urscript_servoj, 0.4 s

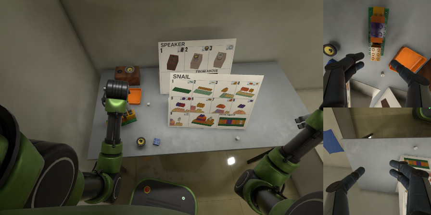R joints 30 15 129 -24 -97 -148, 474 -492 1013, 24 -11 -97, -31 93 -18, 56, tips 0 -37 146, 12 36 147, -12 36 146. L joints 4 -2 126 -17 -89 -156, 468 276 872, 0 -3 -100, 84 55 -2, 59, tips 0 39 145, 12 -37 147, -12 -37 147. Torso joints 570. Base. Head 12 59. Camera 99 13 1560, 50 11 -86, 21 -98 0
servoj([0.5187, 0.2638, 2.2565, -0.4174, -1.6866, -2.5880]) # right
rq_move(142) # right
set_thumb([0.000, -0.037, 0.146]) # right
set_index([0.012, 0.036, 0.147]) # right
set_middle([-0.012, 0.036, 0.146]) # right
servoj([0.0712, -0.0379, 2.2073, -0.2934, -1.5454, -2.7152]) # left
rq_move(135) # left
set_thumb([0.000, 0.039, 0.145]) # left
set_index([0.012, -0.037, 0.147]) # left
set_middle([-0.012, -0.037, 0.147]) # left
set_torso([0.570])
set_base([0.000, 0.000, 0.0000])
set_head([0.2078, 1.0301])

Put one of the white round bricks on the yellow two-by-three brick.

rq_move(141) # right
servoj([-0.0172, 0.0469, 2.1082, -0.3389, -1.5532, -2.6487]) # left
rq_move(198) # left
set_thumb([0.000, 0.023, 0.144]) # left
set_index([0.012, -0.023, 0.146]) # left
set_middle([-0.012, -0.024, 0.146]) # left
set_base([0.000, 0.000, 0.0001])
set_head([0.2068, 1.0301])
